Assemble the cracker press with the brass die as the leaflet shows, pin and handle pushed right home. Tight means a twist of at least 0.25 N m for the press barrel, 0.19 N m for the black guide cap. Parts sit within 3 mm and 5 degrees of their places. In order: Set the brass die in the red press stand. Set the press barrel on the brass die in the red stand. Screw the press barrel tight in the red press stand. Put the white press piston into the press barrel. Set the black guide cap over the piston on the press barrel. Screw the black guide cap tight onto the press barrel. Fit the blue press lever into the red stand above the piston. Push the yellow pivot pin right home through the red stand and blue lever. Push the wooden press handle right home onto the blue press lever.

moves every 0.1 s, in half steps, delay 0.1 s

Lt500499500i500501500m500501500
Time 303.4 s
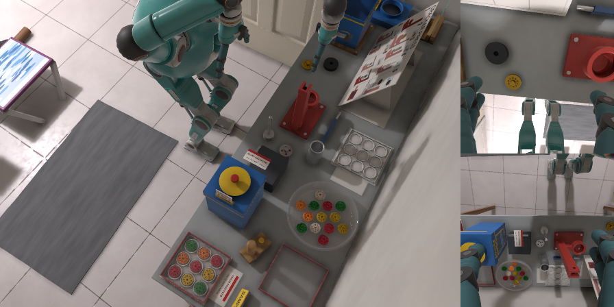C564 R495749448500600500547500588126t500425646i512574647m488574647e430726442 L578813502500600500454500411126t500575645i512426647m488426647e577766575

L498506504t500491500i500509500m500509500
L497514512t500488500i500512500m500512500
L495532526500502500500t500489500i500511500m500511500
L491552540500504500500t500491500i500511500m500511500
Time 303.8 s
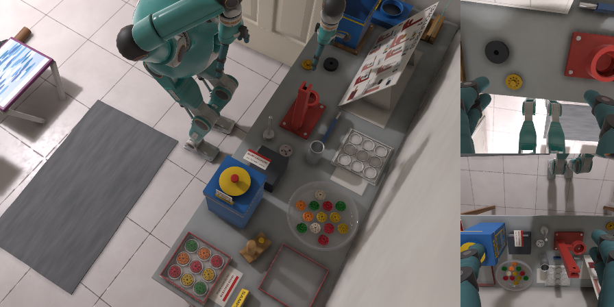C564 R495749448500600500547500588126t500425646i512574647m488574647e430726442 L577815504500600500453500412113t500566646i512436647m488436647e578766577

L486572555500504500500t500493500i500511500m500511500
L484584565499506502500t500494500i500511500m500511500
L484582565499506502500t500494500i500511500m500511500
L485572557500506500500t500494500i500511500m500511500
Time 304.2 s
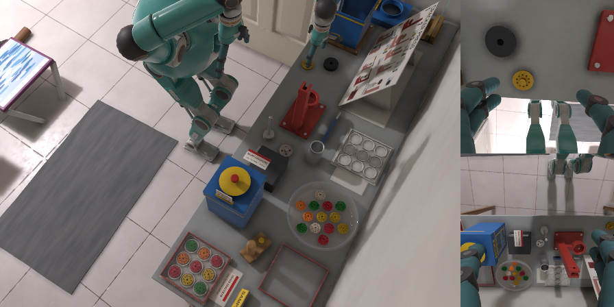C564 R495749448500600500547500588126t500425646i512574647m488574647e430726442 L574831516500600500450500413092t500557646i512448647m488448647e580773588

L489556543t500493500i500511500m500511500
L494536528502502501500t500492500i500511500m500511500
L496518514t500491500i500512500m500512500
Lt500491500i500512500m500512500
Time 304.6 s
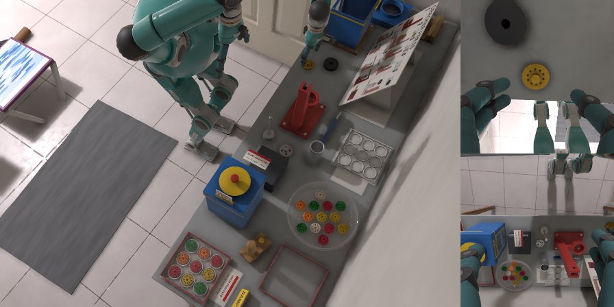C564 R495749448500600500547500588126t500425646i512574647m488574647e430726442 L572842524500600500448500415071t500549646i512461647m488461647e581779597

L500502500t500491500i500512500m500512500
Lt500491500i500512500m500512500
L500500500t500489500i500506500m500506500
Lt500488500i500505500m500505500
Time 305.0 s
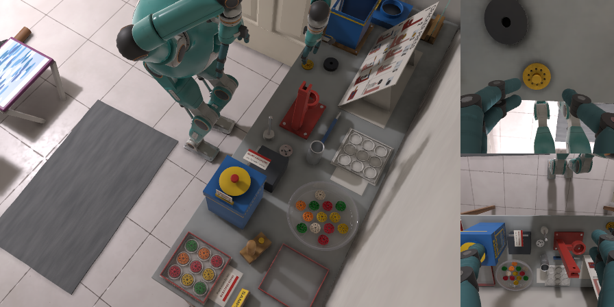C564 R495749448500600500547500588126t500425646i512574647m488574647e430726442 L572842525500600500448500415047t500538646i512474647m488474647e581779598

L500500500t500487500i500505500m500505500
L502510501t500487500i500506500m500506500
L502524501t500496499i500505499m500505499
L502540501497500501500t500497500
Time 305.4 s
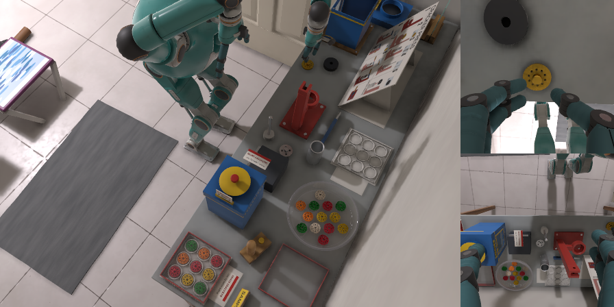C564 R495749448500600500547500588126t500425646i512574647m488574647e430726442 L572844525500600500448500415026t500524646i512480647m488480647e581780598

L503550499t500497499i500502499m500502499e501520498
L500546500t500492498i500504499m500504499
L500532500t500494500i500504501m500504501
L500518500
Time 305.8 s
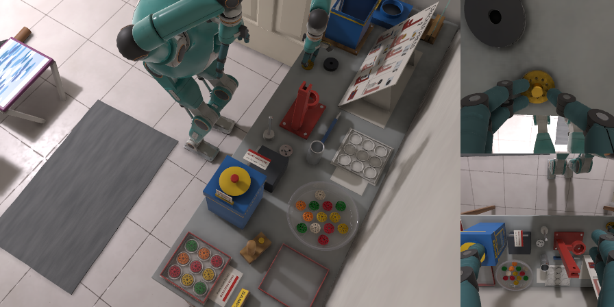C564 R495749448500600500547500588126t500425646i512574647m488574647e430726442 L573852525500600499448499415021t500520645i512482646m488482646e581784598

L500508500t500497501i500503501m500503501
Lt500496500i500505500m500505500
Lt500495500i500505500m500505500
Lt500500499i500505500m500505500
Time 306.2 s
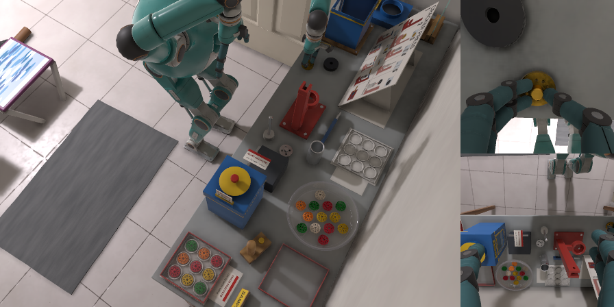C564 R495749449500600500547500588126t500425646i512574647m488574647e430726442 L573854525500600499448499415012t500516646i512486647m488486647e581785598

Lt500501500i500505500m500505500
Lt500497499i500502499m500501499
Lt500490497i500503498m500503498
Lt500485494i500506497m500506497
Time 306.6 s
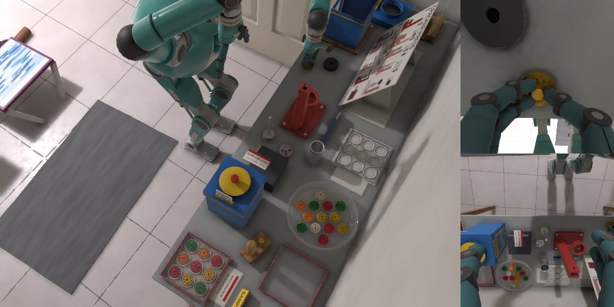C564 R495749449500600500547500588126t500425646i512574647m488574647e430726442 L573854525500600499448499415008t500515645i512490646m488490646e581785598

Li500508497m500508497
L501504503
L501494503m500508497
L501480503i500508497
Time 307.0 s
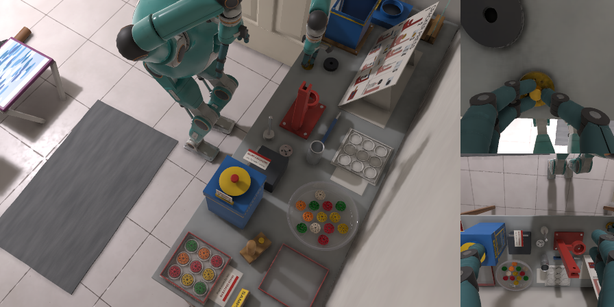C564 R495749448500600500547500588126t500425646i512574647m488574647e430726442 L572854524500600499448499415004t500512645i512491646m488491646e582785598

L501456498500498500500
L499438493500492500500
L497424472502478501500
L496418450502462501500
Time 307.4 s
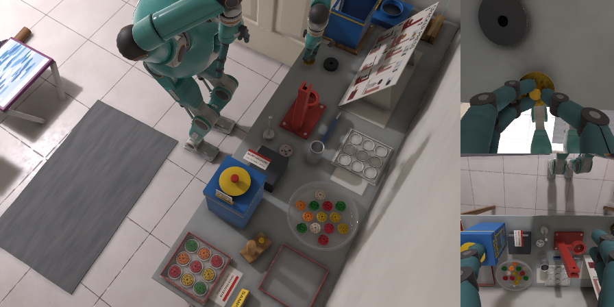C564 R495749449500600500547500588126t500425646i512574647m488574647e430726442 L572844524500600499452499412004t500512645i512490646m488491646e581781598

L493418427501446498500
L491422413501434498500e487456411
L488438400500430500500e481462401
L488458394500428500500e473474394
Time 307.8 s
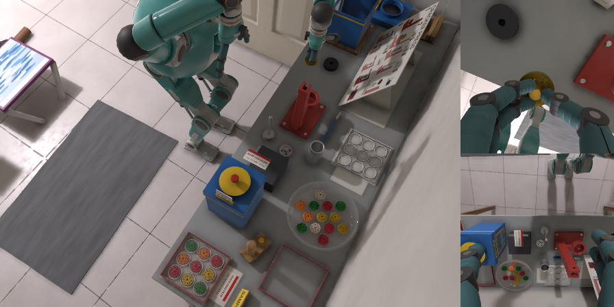C564 R495749448500600500547500588126t500425646i512574647m488574647e430726442 L571827507500600500493500400004t500512645i512490646m488491646e580773583

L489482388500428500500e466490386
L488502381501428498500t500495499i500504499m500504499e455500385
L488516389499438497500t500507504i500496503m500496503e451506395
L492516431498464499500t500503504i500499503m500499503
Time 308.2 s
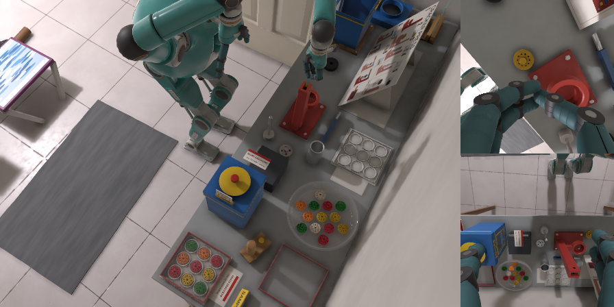C564 R495749448500600500547500588126t500425646i512574647m488574647e430726442 L568823485500600501539501408000t500504641i512496644m488496644e572770559

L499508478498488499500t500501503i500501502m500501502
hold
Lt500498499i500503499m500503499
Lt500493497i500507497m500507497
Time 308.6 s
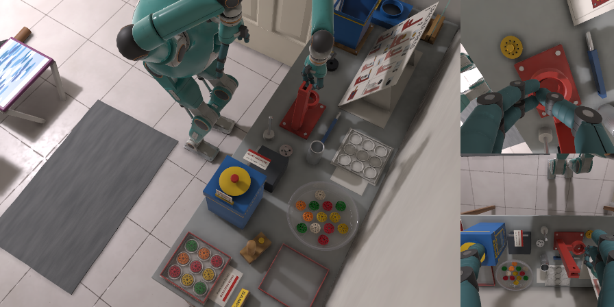C564 R495749449500600500547500588126t500425646i512574647m488574647e430726442 L567825476500600500554500416000t500507645i512495647m488495647e568770550

Lt500488494i500510495m500510495
L500496504t500491496i500507497m500507497
L502492516t500503499i500496499m500496499
L502492529500502500500t500515501i500484501m500484501
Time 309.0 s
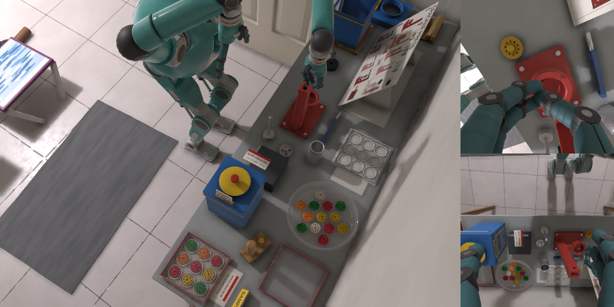C564 R495749448500600500547500588126t500425646i512574647m488574647e430726442 L568825477500600500553500415000t500504644i512498646m488498646e568770551

L502502540t500518501i500482501m500482501
L504520546502504501500i500484501m500484501
L505538548502506501500
L504556546500506500500i500496500
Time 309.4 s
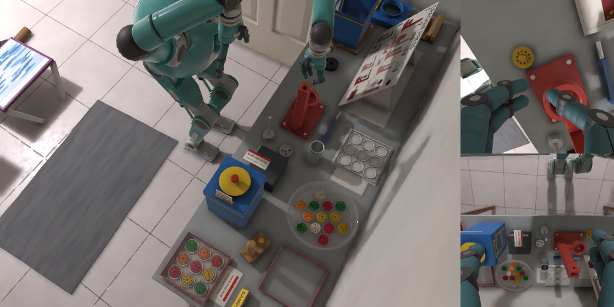C564 R495749448500600500547500588126t500425646i512574647m488574647e430726442 L568826485500600500552500414021t500520645i512482646m488482646e572770558

L503566541500506500500
L503562532
L502544521500504500500
L500526509
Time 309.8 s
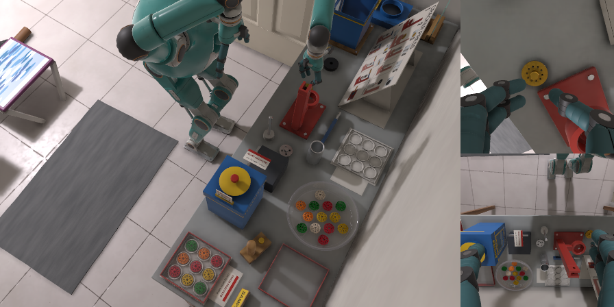C564 R495749448500600500547500588126t500425646i512574647m488574647e430726442 L569840494500600500548500412027t500523645i512478646m488478646e577777567

L501510503
hold
hold
L500512500501500503500t500499500i500501500
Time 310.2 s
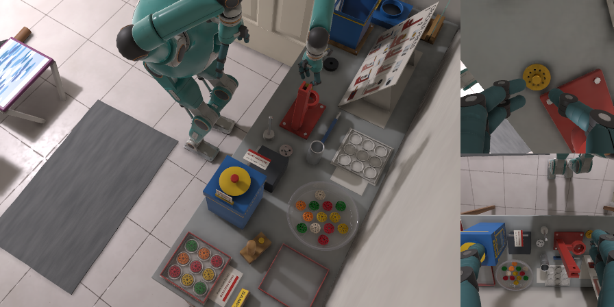C564 R495749448500600500547500588126t500425646i512574647m488574647e430726442 L569842495501600500547500412027t500523645i512478646m488478646e577778568

L500528500t500495499i500504499m500504499
L500544500t500499500i500501500m500501500
L500552500500498500500t500495499i500504499m500504499
L500546500t500498501i500502501m500502501
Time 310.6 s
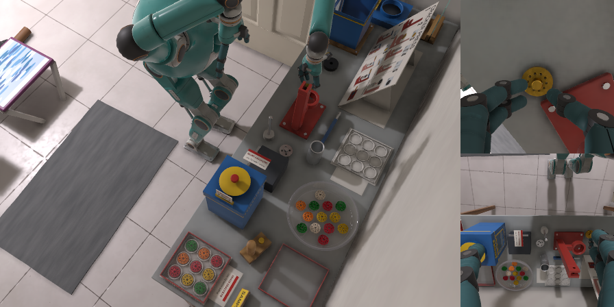C564 R495749448500600500547500588126t500425646i512574647m488574647e430726442 L569847495499600500547501412023t500520645i512480646m488480646e577781568

L500530500t500497501i500504501m500504501
L500516500t500497501i500503501
Lt500496500i500505500m500505500
Lt500495500i500505500m500506500
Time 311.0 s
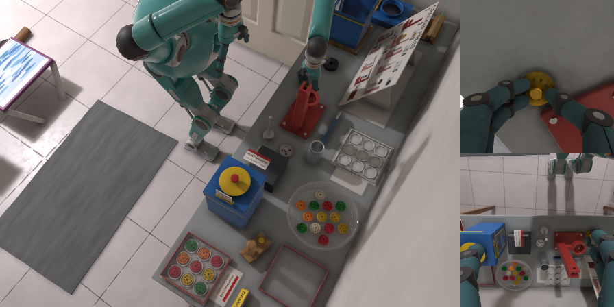C564 R495749449500600500547500588126t500425646i512574647m488574647e430726442 L569854494500600500548500412017t500517646i512483647m488483647e577785567

Lt500495500i500505500
Lt500495500i500505500m500505500
Lt500500499i500505500m500505500
Lt500501500i500501500m500506500
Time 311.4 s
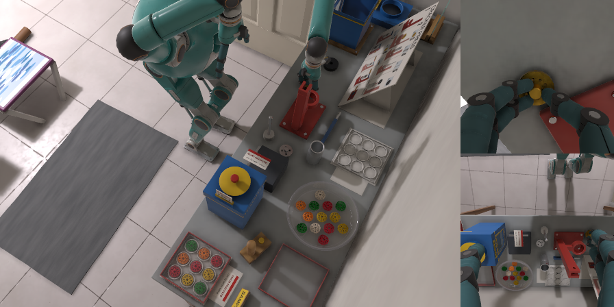C564 R495749448500600500547500588126t500425646i512574647m488574647e430726442 L569854494500600500548500412008t500514646i512488647m488489647e577785567

Lm500506500
Lt500498499i500502499m500501499
Lt500493497i500505498m500503498
Lt500488495i500509496m500506496
L501504503t500487495i500510496m500509496
L501502503
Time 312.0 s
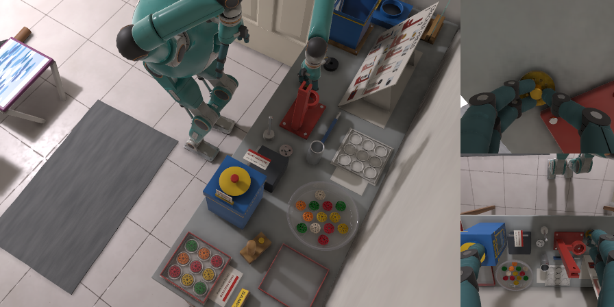C564 R495749448500600500547500588126t500425646i512574647m488574647e430726442 L569854494500600500548500412005t500513645i512490646m488493646e577785567

hold
Li500510496
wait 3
L499486502t500490496i500509497m500506498
L499472502t500491496i500508497m500505498
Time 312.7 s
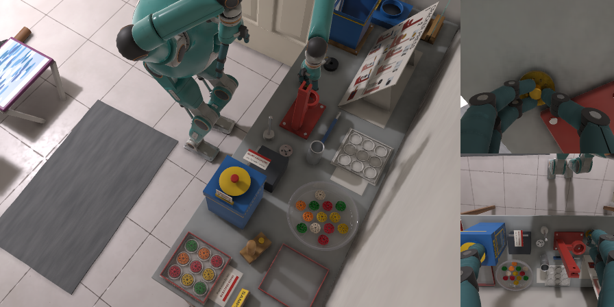C564 R495749448500600500547500588126t500425646i512574647m488574647e430726442 L569854495499600500548501412004t500513645i512490646m488493646e577785567

L501462498
L500466500t500492497i500508497m500505498
L500478500
Lm500504498
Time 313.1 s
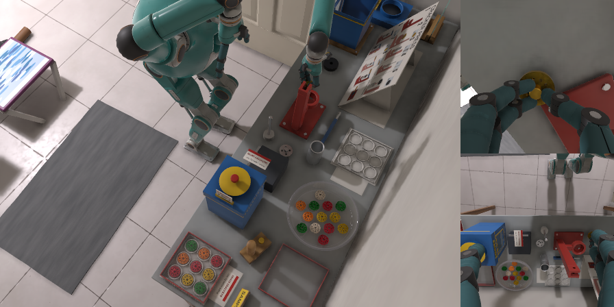C564 R495749448500600500547500588126t500425646i512574647m488574647e430726442 L569847495499600500548501412004t500513645i512489646m488493646e577782568

hold
Lt500492497i500507497
L500496500
L500486500500498500500
L501468498500494500500t500493497
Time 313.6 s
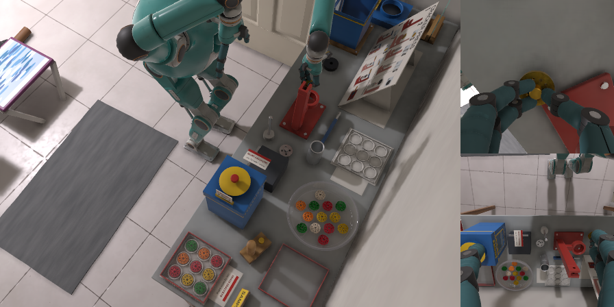C564 R495749448500600500547500588126t500425646i512574647m488574647e430726442 L569847495499600500548501412005t500513645i512489646m488493646e577781568

L501440494500486500500
L498414486500474500500
L497404468500466500500
L495408452500462500500
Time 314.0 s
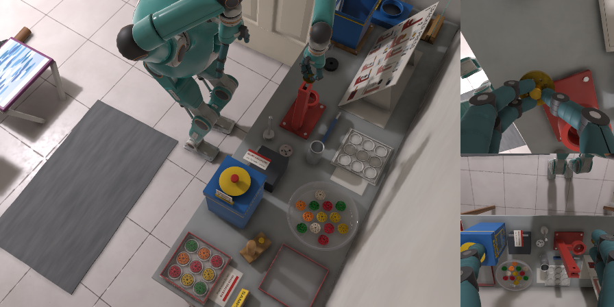C564 R495749448500600500547500588126t500425646i512574647m488574647e430726442 L569832492499600500560500420005t500513645i512489646m488493646e576775567

L492438439500464500500
L491472432501468498500
L493506427501472498500
L493526427498476499500
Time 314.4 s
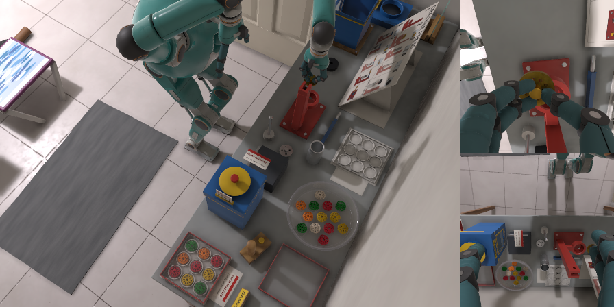C564 R495749448500600500547500588126t500425646i512574647m488574647e430726442 L567821479499600500579501438005t500513645i512489646m488493646e570768555

L495532443498482499500
L496522465500490500500
L498510486500496500500
hold
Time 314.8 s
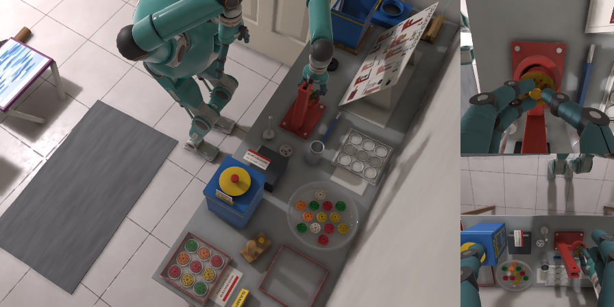C564 R495749448500600500547500588126t500425646i512574647m488574647e430726442 L566826468499600500585501447005t500513645i512489646m488493646e562772542

L502500501
hold
hold
L501502503
L503504503
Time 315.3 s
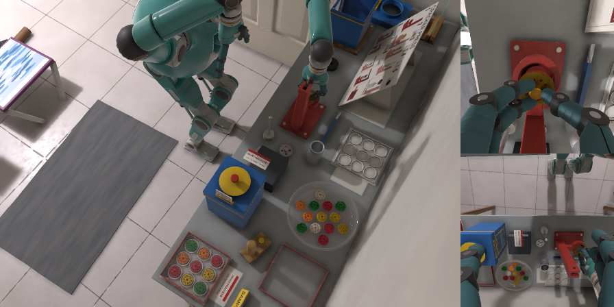C564 R495749448500600500547500588126t500425646i512574647m488574647e430726442 L566827468499600500585501448005t500513645i512489646m488493646e562772542

L503506503501500498500m500503499
L503508503
L503510503
L501510503
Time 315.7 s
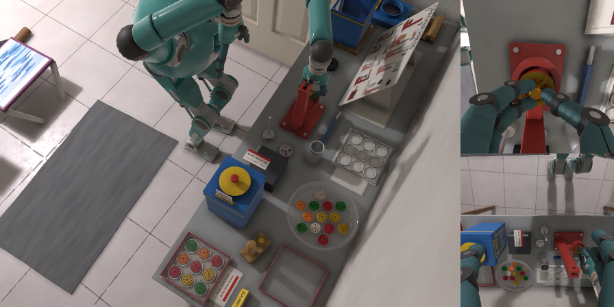C564 R495749448500600500547500588126t500425646i512574647m488574647e430726442 L567828469500600500585500448005t500513645i512489646m488492646e563773543

L500508500
L500508500
L498508499
L500510500
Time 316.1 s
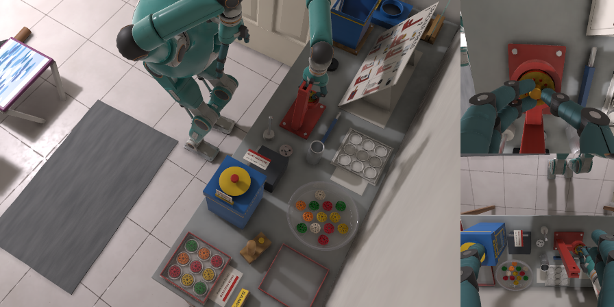C564 R495749448500600500547500588126t500425646i512574647m488574647e430726442 L567830469500600500585500448005t500513645i512489646m488492646e563774543

L500510500
L500510500
L500508500
L500506500
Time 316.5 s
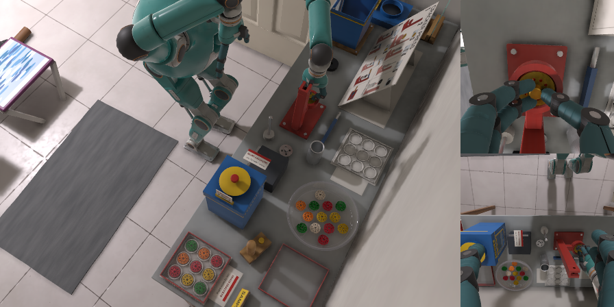C564 R495749448500600500547500588126t500425646i512574647m488574647e430726442 L567832469500600500585500448005t500513645i512489646m488492646e563775543

L500504500
L500504500
hold
hold
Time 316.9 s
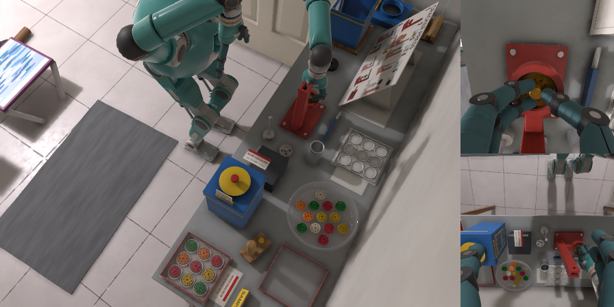C564 R495749448500600500547500588126t500425646i512574647m488574647e430726442 L567834469500600500585500448005t500513645i512489646m488492646e563776543

L500502500t500496499i500504499m500502500
Lt500501500i500501500m500501500
Lt500502500i500498500m500498500
Lt500503500i500497500m500497500
Lt500504500i500496500m500495500
Lt500504500i500495500m500495500
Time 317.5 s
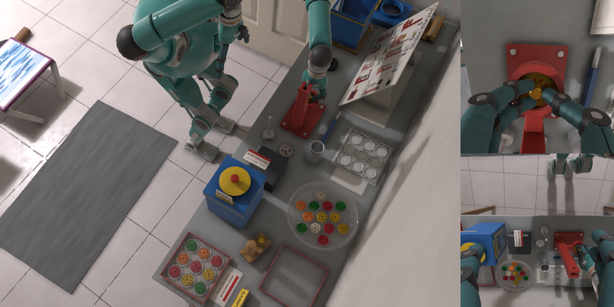C564 R495749448500600500547500588126t500425646i512574647m488574647e430726442 L567834469500600500585500448007t500515645i512488646m488492646e563776543

Lt500504500m500495500
Lt500504500i500496500m500496500
L500502500i500496500
Lt500504501
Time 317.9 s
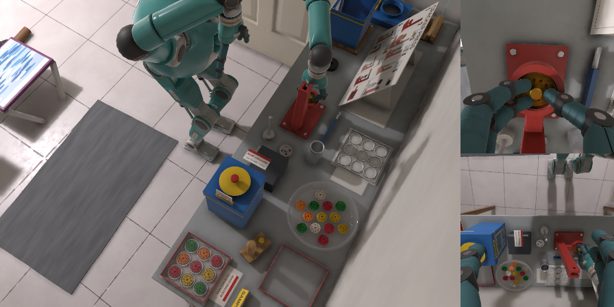C564 R495749448500600500547500588126t500425646i512574647m488574647e430726442 L567834469500600500585500448014t500517644i512485646m488487646e563776543

Li500497501m500498501
hold
Lt500503502m500495501
Lt500501500i500499500m500498500
Lt500497499i500502499m500501499
L500496500
L500482500t500497499i500503499m500503499
L500464500t500497500i500503500m500503500
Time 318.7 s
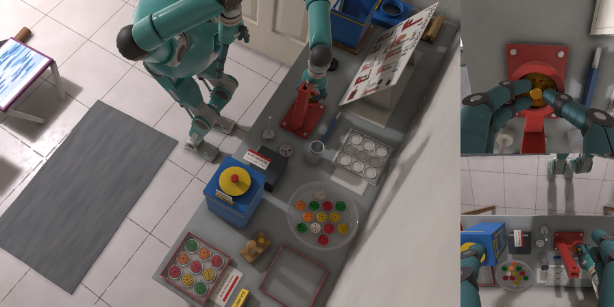C564 R495749448500600500547500588126t500425646i512574647m488574647e430726442 L567833469500600501585500448012t500515643i512485645m488486645e564776543

L501450503500498500500t500504502i500497502m500496502
L501464503
hold
hold
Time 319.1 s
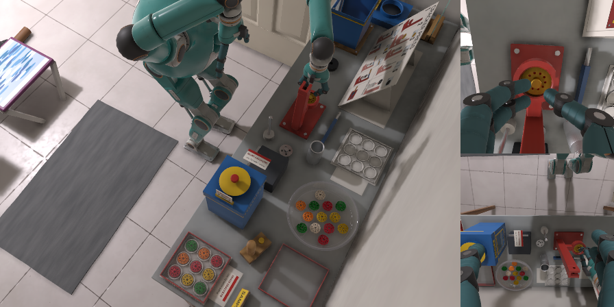C564 R495749448500600500547500588126t500425646i512574647m488574647e430726442 L567825469500600500586500449016t500517645i512484646m488484647e563771543

L508496506500498500500t500506501i500494500m500494500
L520488513500496500500t500514500i500486500m500486500
L539478526500492500500t500522500i500478500m500478500
L556470541500486500500t500521500i500478500m500478500
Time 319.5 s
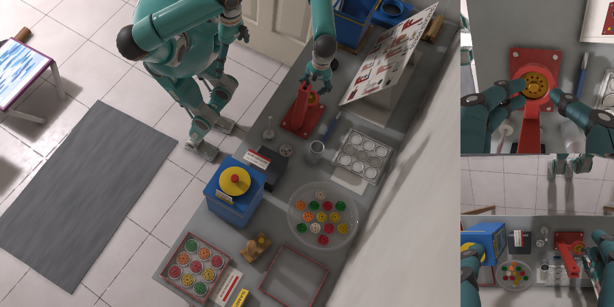C564 R495749448500600500547500588126t500425646i512574647m488574647e430726442 L569824471500600500586500450027t500523646i512479647m488479647e564771544

L571460552500480500500
L581454558500476500500
L588450562500472500500
L590450563500470500500i500499500
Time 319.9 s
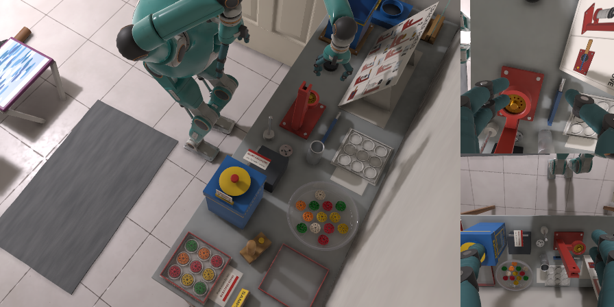C564 R495749448500600500547500588126t500425646i512574647m488574647e430726442 L586815483500600500594500465069t500543646i512457647m488458647e569767553

L588452562500470500500
L587454561500472500500
L577458554501478498500
L564464544501484498500
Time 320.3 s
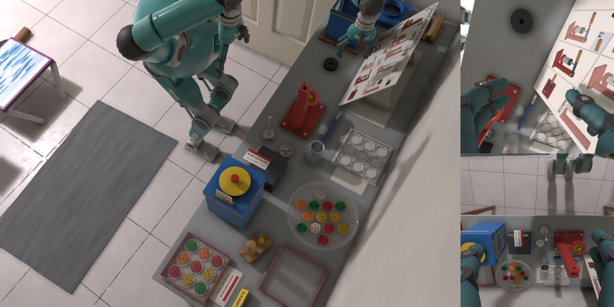C564 R495749448500600500547500588126t500425646i512574647m488574647e430726442 L603806495499600500599501484070t500544646i512457647m488457647e571763560

L543476530501490498500
L527486519
L513494510
L504498502
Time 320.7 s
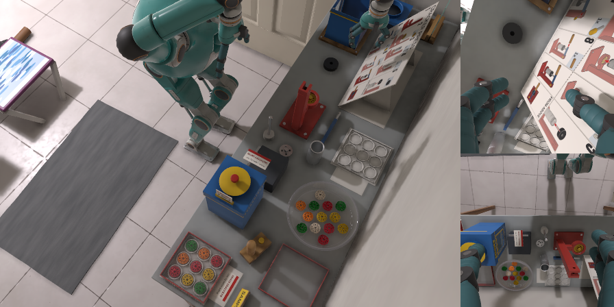C564 R495749448500600500547500588126t500425646i512574647m488574647e430726442 L614800503500600500600500492070t500544646i512457647m488457647e570761560

hold
hold
hold
hold
B500499496
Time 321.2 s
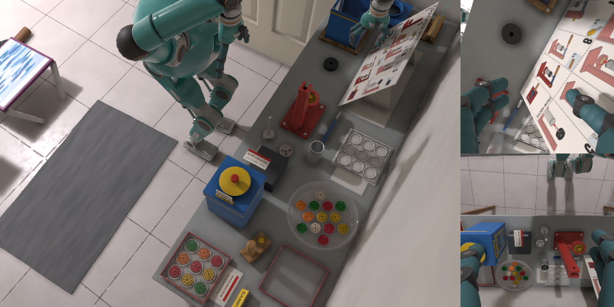C564 R495749448500600500547500588126t500425646i512574647m488574647e430726442 L614800503500600500600500492070t500544646i512457647m488457647e570760560

B502496486
B504492471
B505488456
B506485444
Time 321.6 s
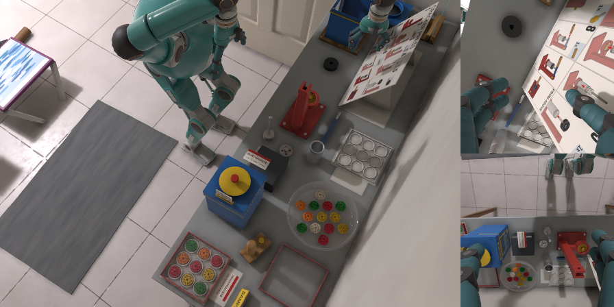C564 R492749447500600500550500587126t500425646i512574647m488574647e425726442 L612800498500600500599500489070t500544646i512457647m488457647e570760553

B507482435
L498500499500498500500 B508481431
L500500500 B508480430
B507481431
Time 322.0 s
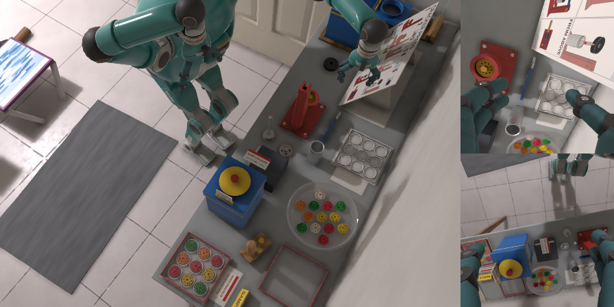C564 R469749432500600500566500575126t500425646i512574647m488574647e404726441 L597800458500600500595500470070t500544646i512457647m488457647e568760523

B507483436
B506485445
B505488458
B503492472
